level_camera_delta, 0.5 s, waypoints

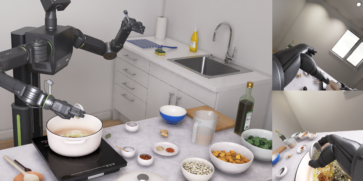R -203 660 1434, 65 49 58, 67 0 -75, 54, tips 14 8 104, 20 74 106, 6 75 105, -9 36 47, -18 35 43. L 9 410 2035, -36 9 -93, -92 17 37, 81, tips 13 10 103, 18 -89 104, 3 -89 105, -11 -90 102, -24 -88 86. Camera 881, 2 36 93, 100 -7 0

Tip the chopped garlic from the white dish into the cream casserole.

R490493491536500460485t499510500i500497500m500493499r500500500l500500500 L500500500500500500500
